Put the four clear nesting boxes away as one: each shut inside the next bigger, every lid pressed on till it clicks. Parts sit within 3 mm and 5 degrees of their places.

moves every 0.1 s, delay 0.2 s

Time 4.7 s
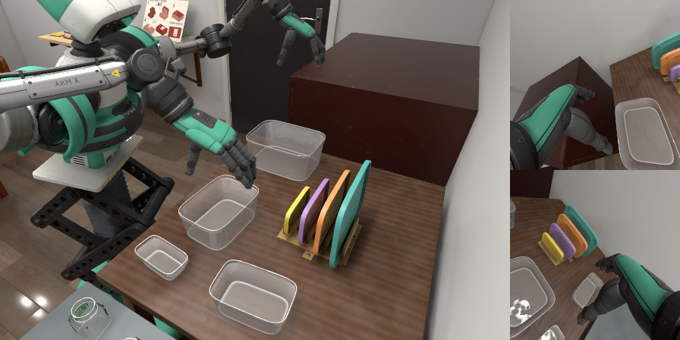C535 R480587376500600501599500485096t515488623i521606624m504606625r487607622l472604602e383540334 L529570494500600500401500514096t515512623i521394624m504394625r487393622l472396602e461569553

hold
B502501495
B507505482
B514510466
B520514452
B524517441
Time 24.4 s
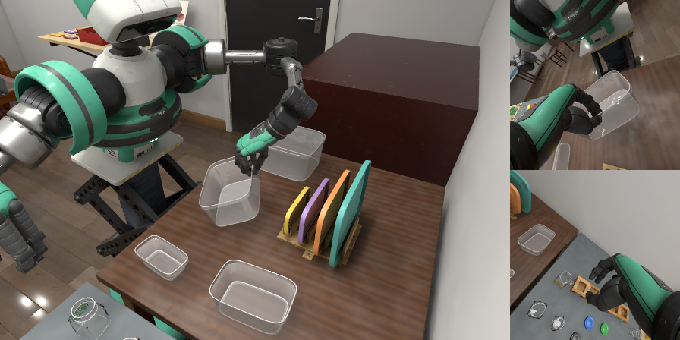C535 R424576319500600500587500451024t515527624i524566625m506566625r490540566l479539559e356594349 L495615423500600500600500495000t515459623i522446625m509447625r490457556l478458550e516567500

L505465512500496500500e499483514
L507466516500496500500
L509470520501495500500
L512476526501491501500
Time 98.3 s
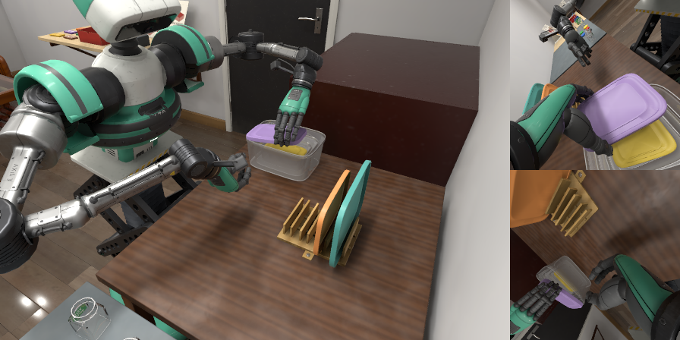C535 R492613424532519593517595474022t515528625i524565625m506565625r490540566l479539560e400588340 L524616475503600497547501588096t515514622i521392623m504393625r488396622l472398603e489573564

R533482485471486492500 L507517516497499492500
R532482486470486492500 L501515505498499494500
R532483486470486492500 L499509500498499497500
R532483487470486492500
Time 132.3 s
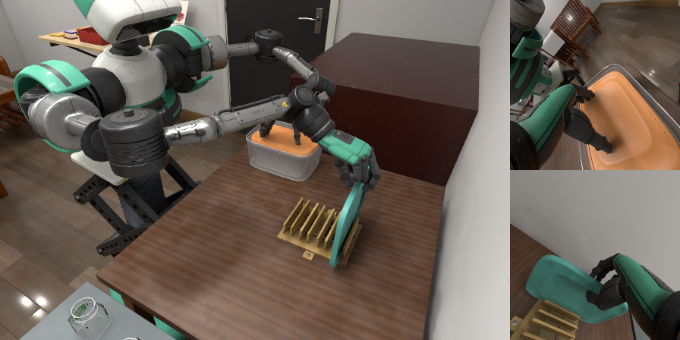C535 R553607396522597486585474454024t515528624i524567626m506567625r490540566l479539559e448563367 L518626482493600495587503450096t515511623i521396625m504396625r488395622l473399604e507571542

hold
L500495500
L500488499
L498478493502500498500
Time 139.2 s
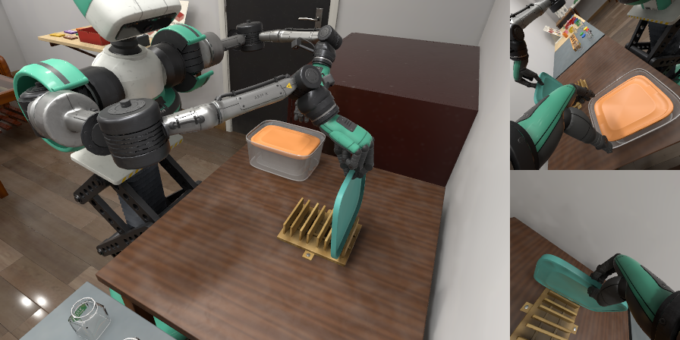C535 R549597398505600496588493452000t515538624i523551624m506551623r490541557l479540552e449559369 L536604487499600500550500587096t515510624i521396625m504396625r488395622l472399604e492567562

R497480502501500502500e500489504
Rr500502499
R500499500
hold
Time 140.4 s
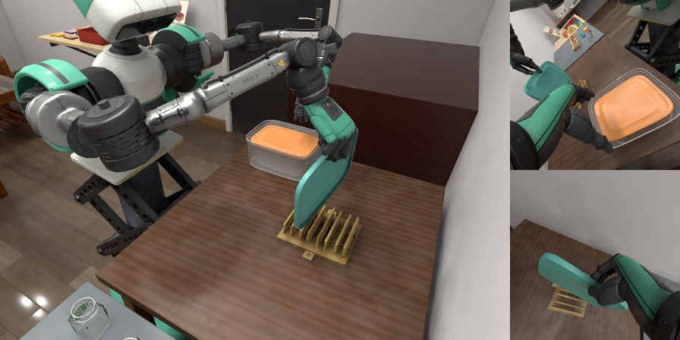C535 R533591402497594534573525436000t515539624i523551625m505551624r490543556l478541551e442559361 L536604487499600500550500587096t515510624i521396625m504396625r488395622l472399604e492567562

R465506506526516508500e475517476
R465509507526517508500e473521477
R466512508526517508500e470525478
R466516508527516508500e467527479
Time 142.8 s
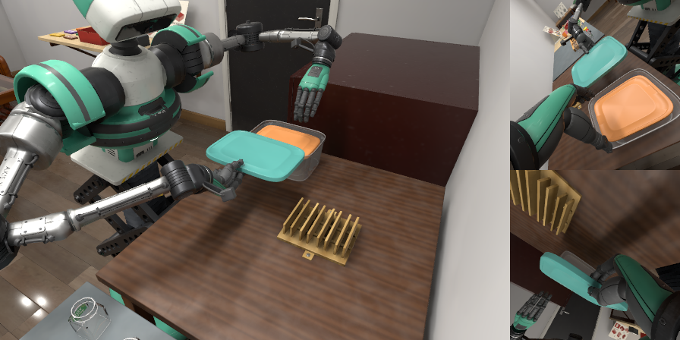C535 R489616430548488587505599511000t515539624i523551625m505551624r490543556l478541551e391594341 L536604487500600500550500587096t515510624i521396625m504396625r488395622l472399604e492567562

R527506548503500498500
R527506548503501498500
R526507546502501498500
R521510537
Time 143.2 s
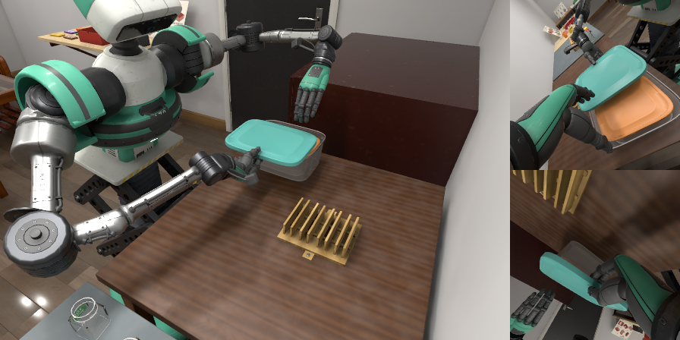C535 R500619451547482586509598515000t515539624i523551625m505551624r490543556l478541551e411604349 L536604487500600500550500587096t515510624i521396625m504396625r488395622l472399604e492568562

R516513526501500499500e522510519
R511513517
R507511511
R503507506
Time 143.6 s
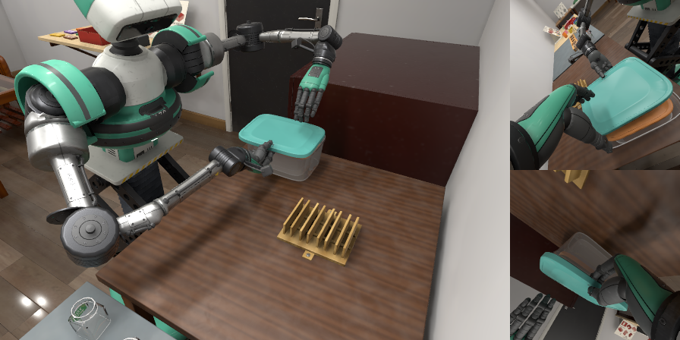C535 R508623463546480586511598517000t515539624i523551625m505551624r490543556l478541551e422609358 L536604487500600500550500587096t515510624i521396625m504396625r488395622l472399604e492567562

hold
hold
hold
R497503497502501499500
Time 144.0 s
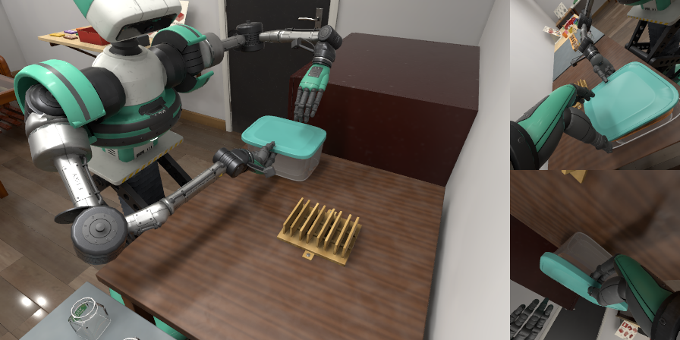C535 R508625465547480586511598517000t515539624i523551625m505551624r490543556l478541551e423610360 L536604487500600500550500587096t515510624i521396625m504396625r488395622l472399604e492567562

R495507495504501498500
R496508497t502526488i498492497
R499507499501500499500
hold
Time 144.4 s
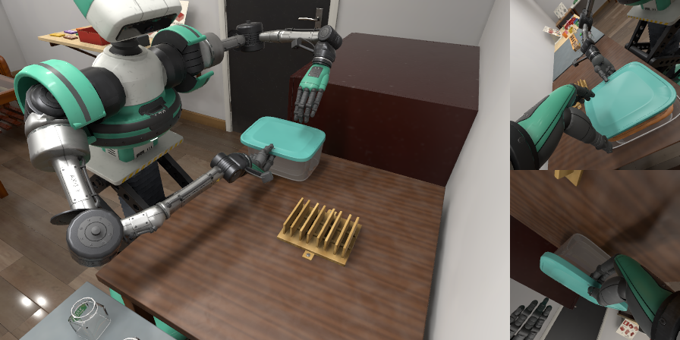C535 R507627464547476585513597520000t515539624i523552625m505551624r490543556l478541551e420612359 L536604487500600500550500587096t515510624i521396625m504396625r488395622l472399604e492567562

hold
hold
hold
Re505490495
Re510482492
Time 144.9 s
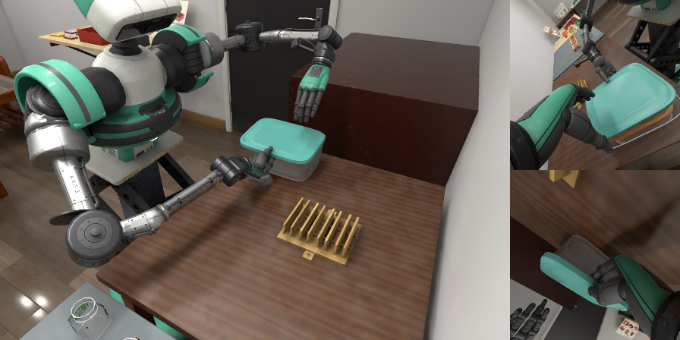C535 R507629464547476585513597520000t515539624i523552625m505551624r490543556l478541551e420612359 L536604487500600500550500587096t515510624i521396625m504396625r488395622l472399604e492567562

Re511479492
Re509483494
hold
hold
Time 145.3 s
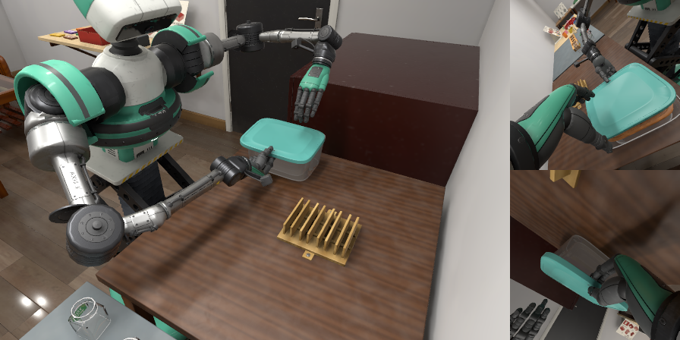C535 R507629464547476585513597520000t515539624i523552625m505551624r490543556l478541551e424605356 L536604487500600500550500587096t515510624i521396625m504396625r488395622l472399604e492567562

Rt502525489
Rt501512495i499496498m500496498
Rt500499500i500501500m500500501
Rm500501500
Rt500499500i500502500m500502500
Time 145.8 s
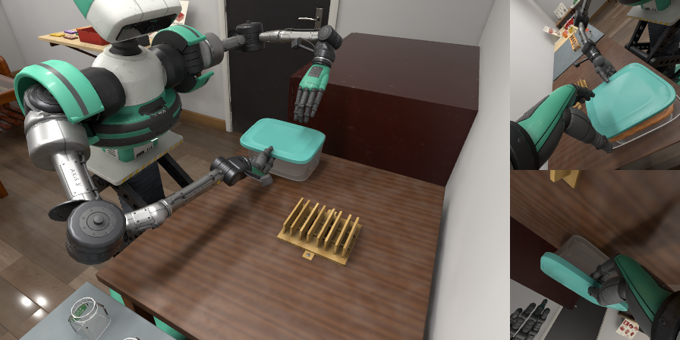C535 R507629464547476585513597520000t515538624i523552625m505551624r490543556l478541551e424604356 L536604487500600500550500587096t515510624i521396625m504396625r488395622l472399604e492567562

Rt500499499i500503500m500502499
Rt500498500i500504500m500503500
Rt500492500i500511500m500511501r500499502l501498502
Rt500492500i500511500m500512501r500498506l500498505
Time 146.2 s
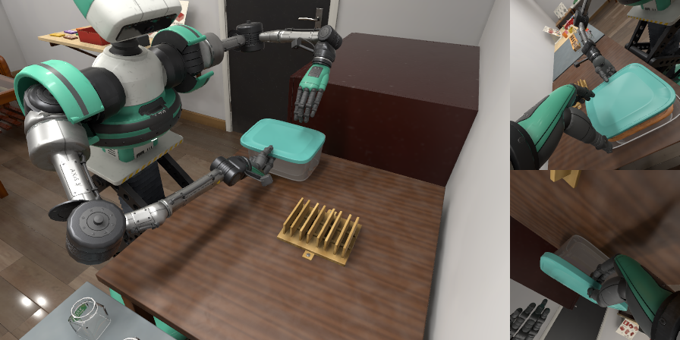C535 R507629464547476585513597520003t515536624i523555625m505554624r490543556l478541551e424604356 L536604487500600500550500587096t515510624i521396625m504396625r488395622l472399604e492567562

Rt500494500m501509501r500498504l500499504
Rr500497504l500500503
Rr500498504
Rl501500502
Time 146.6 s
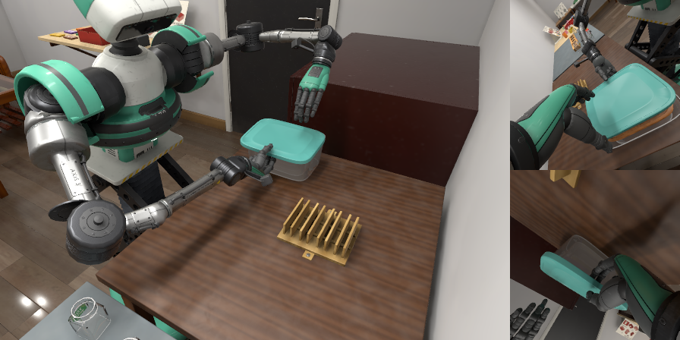C535 R507629464547476585513597520023t514528624i523566625m506566625r490540561l478540555e424604356 L536604487500600500550500587096t515510624i521396625m504396625r488395622l472399604e492567562

R500501500m500501500
R499502499r500500502l500500502
R496504494r500501501l500500502
R492506486r500501501
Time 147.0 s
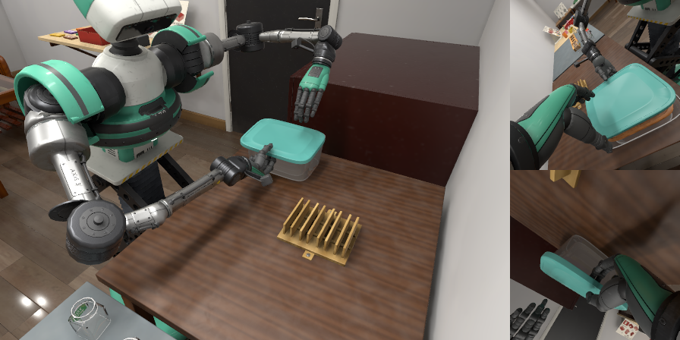C535 R507629464547476585513597520024t515527624i523566625m506566625r490539564l479539557e424604356 L536604487500600500550500587096t515510624i521396625m504396625r488395622l472399604e492567562

R487504478r500501501e482492486
R483498472l501500501e476488482
R480487467e469486479 L496501497500505500500
R478477463e462484478 L491503492500512500500e507496493
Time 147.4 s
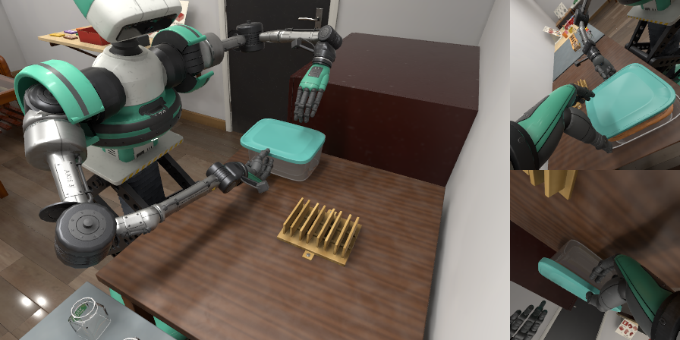C535 R502630455547476585513597520024t515527624i523566625m506567625r490540566l479539559e417601350 L536604487500600500550500587096t515510624i521396625m504396625r488395622l472399604e492567562

R476470461e457482480 L486504487500520500500
R475468460e454481484 L482504484500525500500
R475469461 L479507483500528500500
R476469461 L479506483500529500500
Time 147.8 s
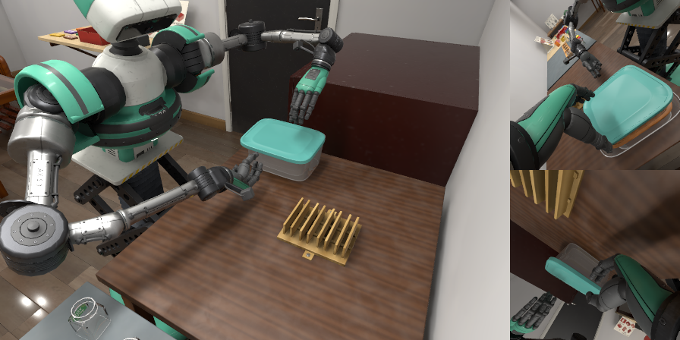C535 R494621440548477585512597520024t515527624i523566625m506567625r490540566l479539560e399594342 L532606483500600500568501574096t515510624i521396625m504396625r488395622l472399604e496566557

R477472465 L480506482500529501500
R481476470 L480506482500529501500
R488484481 L480507482500529500500
R495492492 L480506482500528500500
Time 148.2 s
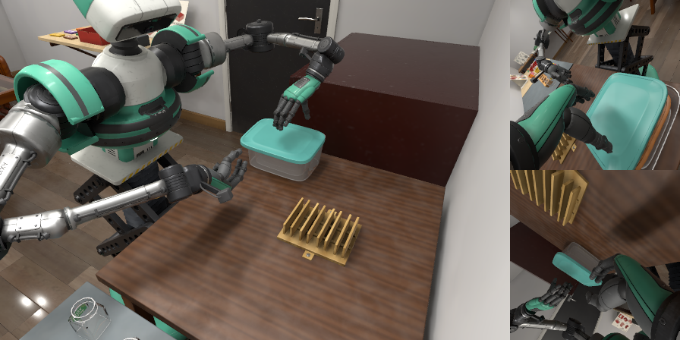C535 R484609424548477585512597520024t515527624i523566625m506567625r490540566l479539560e381585339 L523609475499600500592501539096t515510624i521396625m504396625r488395622l472399604e503565548

R499498499500499499500 L480506482501528501500e514496474
L480506483500529501500e514495470
L480506482500529500500e512498472
L479507482500528500500e511499470
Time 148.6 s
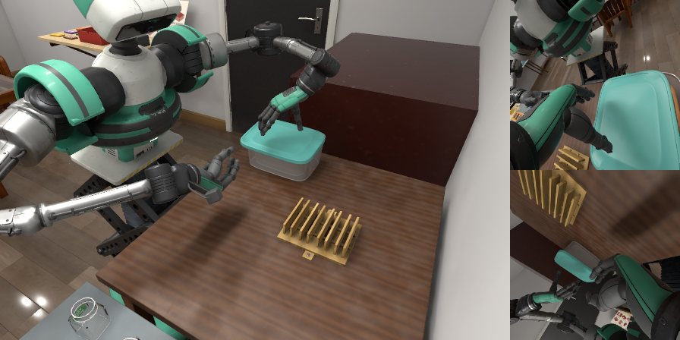C535 R482606421547476585513597520024t515527624i523566625m506567625r490540566l479539560e378584339 L513612466498600500600502491096t515510624i521396625m504396625r488395622l472399604e510564537

L481506484500526500500e509498472
L485504487500522500500
L490503491500514500500
R500499500
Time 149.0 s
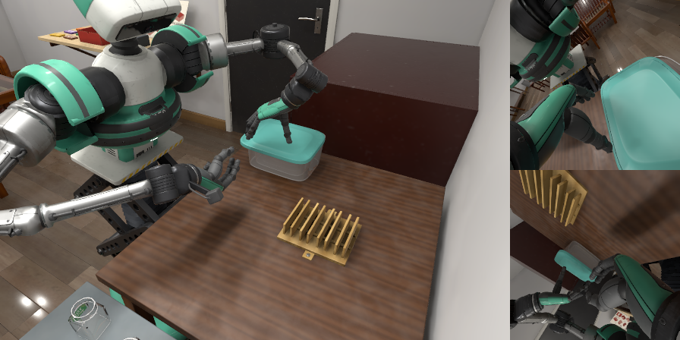C535 R482606421547476585513597520024t515527624i523566625m506567625r490540566l479539560e378584339 L506614460499600501590501457096t515510624i521396625m504396625r488395622l472399604e514563525

L499500500500501501500
hold
L500500500500500500500
hold
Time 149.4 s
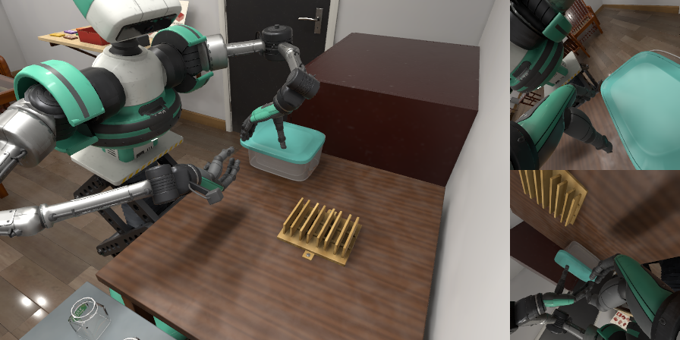C535 R482606421547476585513597520024t515527624i523566625m506567625r490540566l479539560e378584339 L504615458498600501586502450096t515510624i521396625m504396625r488395622l472399604e514563523

hold
R501500500
hold
hold
L500501500
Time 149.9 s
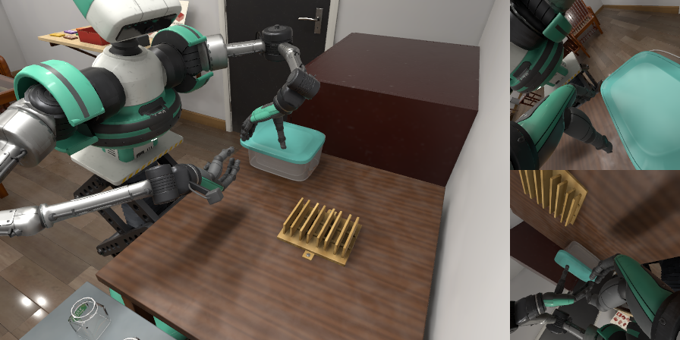C535 R482606420547476585513597520024t515527624i523566625m506567625r490540566l479539560e379584339 L504615458498600501586502450096t515510624i521396625m504396625r488395622l472399604e514563523

L501512500500498500500
L502523499500497500500
L503525499500497500500
L503520500500498500500
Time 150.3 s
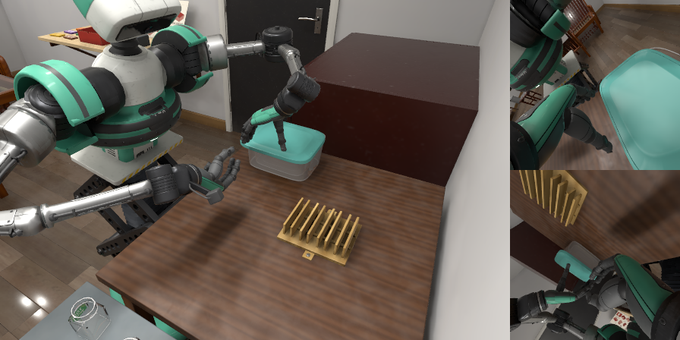C535 R482606420547476585513597520024t515527624i523566625m506567625r490540566l479539560e379584339 L505620458498600501588502452096t515510624i521396625m504396625r488395622l472399604e514566523

L502514502
L501509503
L502503505e499498505
L503500507e498496507
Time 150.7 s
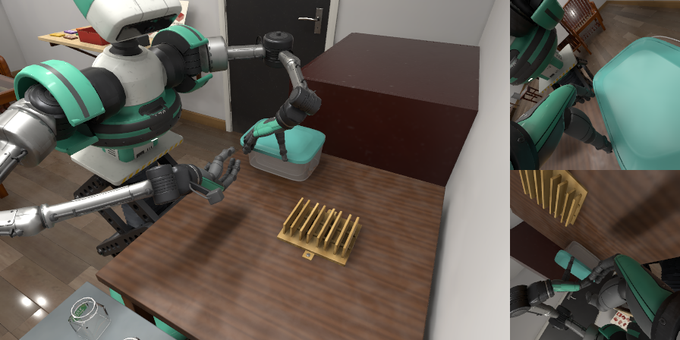C535 R482606420547476585513597520024t515527624i523566625m506567625r490540566l479539560e379584339 L506627459498600501588502453096t515510624i521396625m504396625r488395622l472399604e514569523

L504500508
L504500508
L504500508
L504499507
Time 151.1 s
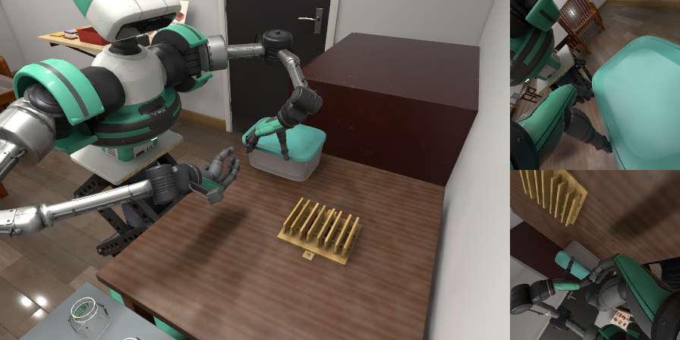C535 R482606421547476585513597520024t515527624i523566625m506567625r490540566l479539560e379584339 L507627462498600501589502453096t515510624i521396625m504396625r488395622l472399604e514568526

L503499506
L502500505
L502500503
L501498501500499500500
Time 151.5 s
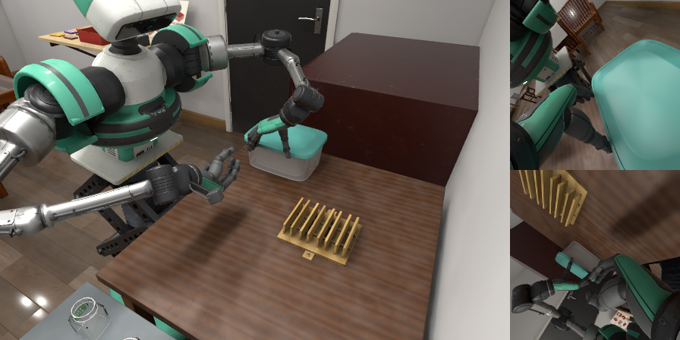C535 R482606421547476585513597520024t515527624i523566625m506567625r490540566l479539560e379584339 L509627464498600501588502453096t515510624i521396625m504396625r488395622l472399604e513568528

L500491500
L500482501
L504475508500501500500
L509472516500502500500
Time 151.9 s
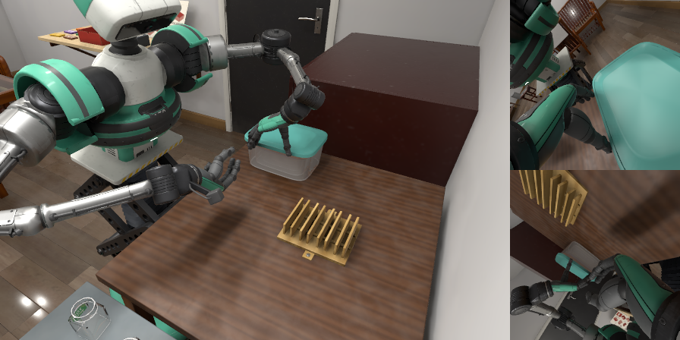C535 R482606420547476585513597520024t515527624i523566625m506567625r490540566l479539560e379584339 L509623465498600501589502454096t515510624i521396625m504396625r488395622l472399604e513567529

L513470523500503500500e494488515
L515471526500503500500e492486518
L510481518e495492510
L503493507501501500500e498495503
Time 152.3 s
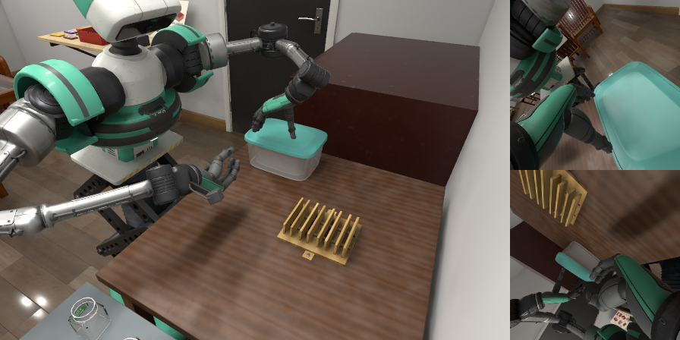C535 R482606421547476585513597520024t515527624i523566625m506567625r490540566l479539560e379585339 L515609475499600500587501451096t515510624i521396625m504396625r488395622l472399604e510562535

Le500499500
hold
L501502501
L508511511
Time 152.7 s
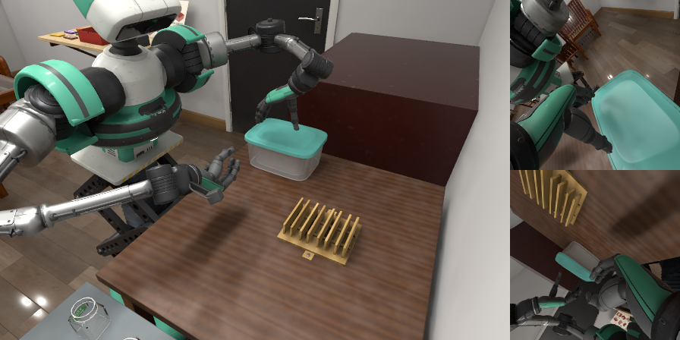C535 R482606420547476585513597520024t515527624i523566625m506567625r490540566l479539560e379585339 L515609475498600501587502450096t515510624i521396625m504396625r488395622l472399604e509561536

L514521522
L517526526
L516525524
L510520514
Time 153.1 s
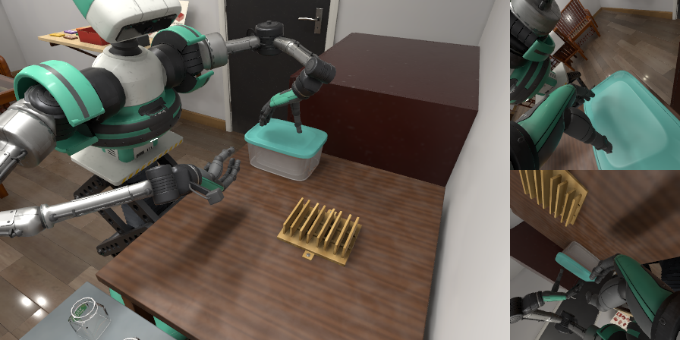C535 R482606421547476585513597520024t515527624i523566625m506567625r490540566l479539560e379584339 L520617483498600501587502450096t515510624i521396625m504396625r488395622l472399604e508565541

L503514505
L500510501
L500508500
L500509500
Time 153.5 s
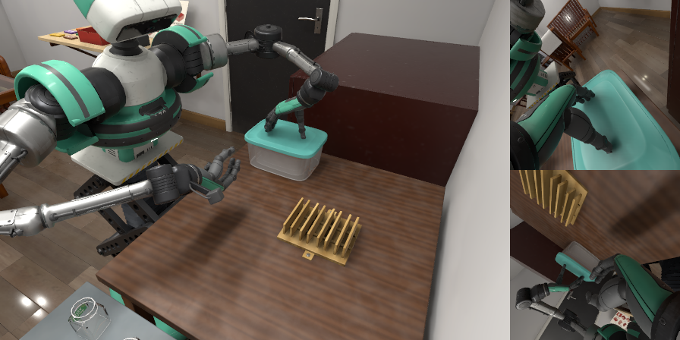C535 R482606420547476585513597520024t515527624i523566625m506567625r490540566l479539560e379584339 L522623487498600501587502450096t515511624i521396625m504396625r488395622l472399604e507567543

L500511500m499500501
hold
hold
Lm499500502
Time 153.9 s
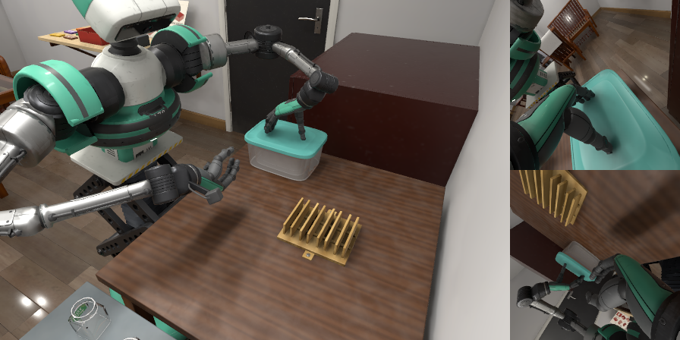C535 R482606420547476585513597520024t515527624i523566625m506567625r490540566l479539560e379584339 L522624486498600501587503450096t515511623i521396625m505396624r488395622l472399604e507567542

hold
L500507500
L500504500t500499500e499496501
L500500501m498500502
L500495500i500498499m499500501
L499484499t501493502i500503501m500502500
L497474497t501500500i500501500m501500499e499486500
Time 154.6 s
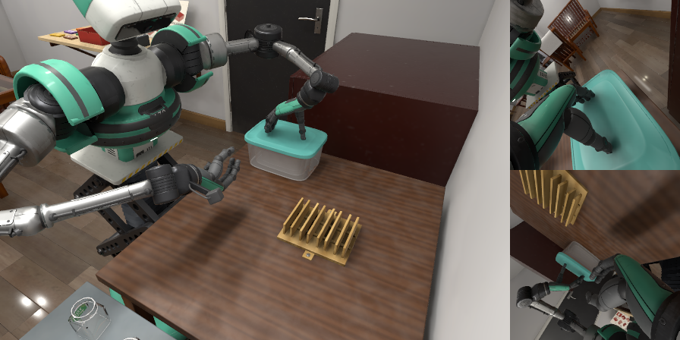C535 R482606420547476585513597520024t515527624i523566625m506567625r490540566l479539560e379584339 L522623487498600502587503450096t515511623i521396625m503396626r488395622l472399604e507566542

L492473490t500502500e501483495
L487478481i500499500
L484483475
L484487475
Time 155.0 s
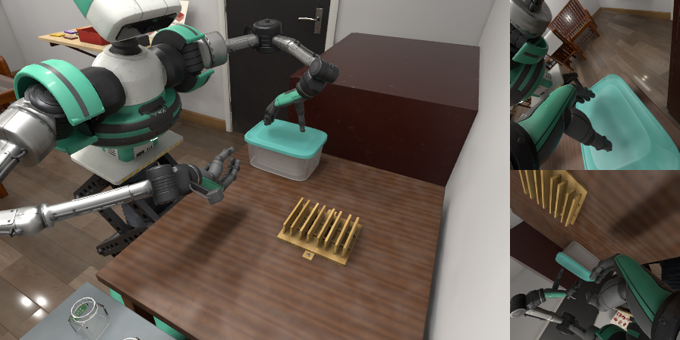C535 R482606421547476585513597520024t515527624i523566625m506567625r490540566l479539560e378584339 L520614484499600501587502450096t515510624i521397625m504396625r488395622l472399604e507561540

L489492484
hold
hold
hold
